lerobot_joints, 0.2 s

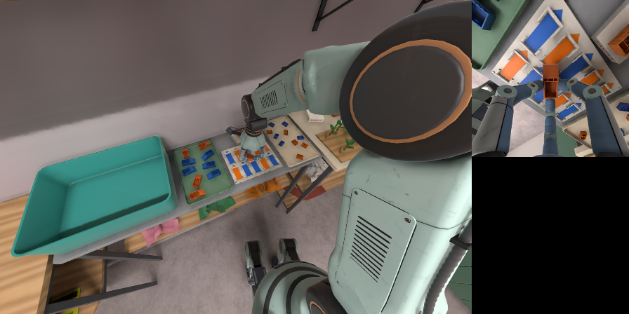R joints -16 15 108 -4 46 73, 417 125 53, 0 1 -100, 58 -81 0, 26, tips 0 -21 146, 19 11 146, -18 11 146. Torso joints 174. Camera 50 206 592, 56 -3 -83, -6 -100 0
{"j1.pos": -16.2, "j2.pos": 15.5, "j3.pos": 108.5, "j4.pos": -3.8, "j5.pos": 45.5, "j6.pos": 73.0, "grip.pos": 18, "thumb_x.pos": 0.0, "thumb_y.pos": -20.6, "thumb_z.pos": 146.3, "index_x.pos": 18.6, "index_y.pos": 10.9, "index_z.pos": 146.1, "middle_x.pos": -18.3, "middle_y.pos": 10.6, "middle_z.pos": 145.8, "t1.pos": 174.3}

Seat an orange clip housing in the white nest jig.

{"j1.pos": -10.9, "j2.pos": 17.3, "j3.pos": 105.2, "j4.pos": -2.8, "j5.pos": 46.2, "j6.pos": 88.5, "grip.pos": 8, "thumb_x.pos": 0.0, "thumb_y.pos": -16.6, "thumb_z.pos": 144.9, "index_x.pos": 14.2, "index_y.pos": 8.3, "index_z.pos": 143.9, "middle_x.pos": -14.2, "middle_y.pos": 8.2, "middle_z.pos": 143.9, "t1.pos": 174.3}
